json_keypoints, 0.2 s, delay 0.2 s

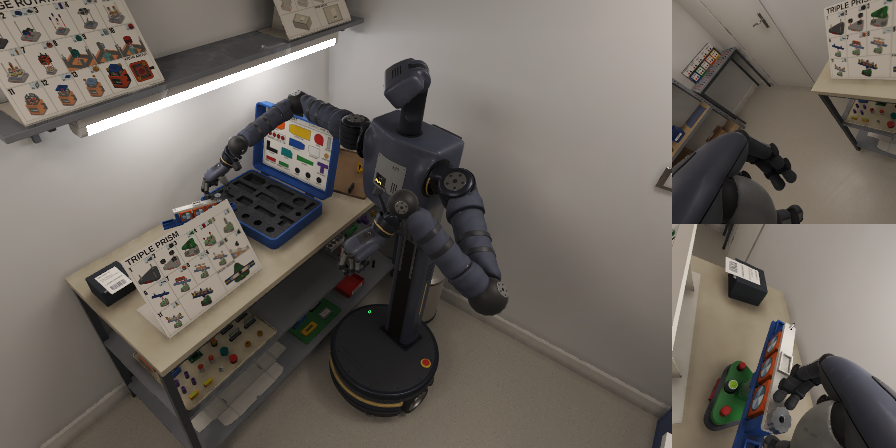R 475 -554 211, -1 -1 -100, 93 -38 -1, 33, tips 15 23 124, 24 70 125, 6 71 125, -10 40 66, -21 39 60. L 437 202 389, -1 0 -100, -94 34 1, 21, tips 15 -29 125, 24 -65 125, 7 -65 125, -10 -41 66, -21 -39 60. Base. Camera 995 766 1192, -50 -58 -64, -77 64 2
{"right": {"points": [476.3, -553.5, 330.7, 450.5, -544.3, 210.8, 499.8, -564.5, 210.5], "thumb": [15.0, 22.6, 124.1], "index": [24.3, 70.3, 124.9], "middle": [6.2, 71.4, 125.3], "ring": [-9.7, 40.5, 66.2], "little": [-21.2, 38.8, 59.7]}, "left": {"points": [437.6, 202.1, 509.1, 417.6, 209.3, 389.2, 456.5, 195.1, 388.9], "thumb": [14.7, -28.9, 124.7], "index": [23.9, -65.2, 125.5], "middle": [6.8, -65.5, 125.0], "ring": [-9.8, -40.7, 65.7], "little": [-21.1, -39.3, 59.5]}, "base": [0.0, 0.0, 0.000]}

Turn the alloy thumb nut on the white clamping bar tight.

{"right": {"points": [476.0, -555.8, 330.9, 449.2, -559.7, 211.0, 502.1, -552.6, 210.8], "thumb": [15.0, 22.1, 124.9], "index": [24.4, 70.0, 124.9], "middle": [6.2, 71.3, 125.3], "ring": [-9.7, 40.5, 66.0], "little": [-20.9, 38.8, 59.7]}, "left": {"points": [438.4, 202.0, 508.9, 418.3, 209.3, 389.0, 457.3, 195.1, 388.8], "thumb": [14.6, -28.4, 124.9], "index": [24.1, -65.6, 125.8], "middle": [6.8, -65.3, 124.9], "little": [-21.7, -39.4, 59.0]}, "base": [-0.1, 0.0, 0.000]}
